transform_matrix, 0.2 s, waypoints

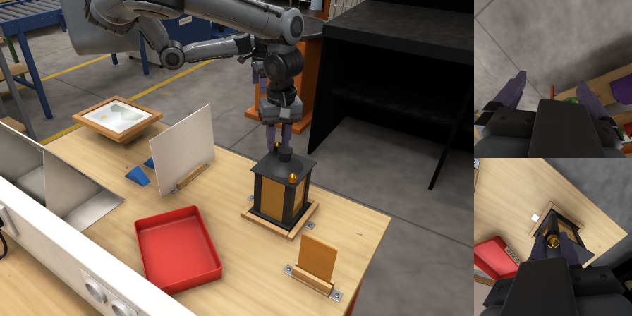R 388 -478 175, 0 0 -100, 100 -7 0, 28. L 556 213 2, 0 0 -100, 0 -100 0, 94. Base. Camera 106 -1183 684, 20 78 -59, 97 -25 -1
right matrix: 0.071 0.997 0.003 0.388 0.997 -0.071 -0.001 -0.478 -0.001 0.003 -1.000 0.175; gripper: 0.028
left matrix: 1.000 0.000 0.000 0.556 0.000 -1.000 0.000 0.213 0.000 0.000 -1.000 0.002; gripper: 0.094
base: 0.000 0.000 0.000

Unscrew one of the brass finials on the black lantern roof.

right matrix: 0.516 0.856 0.002 0.388 0.856 -0.516 -0.002 -0.478 -0.001 0.003 -1.000 0.175
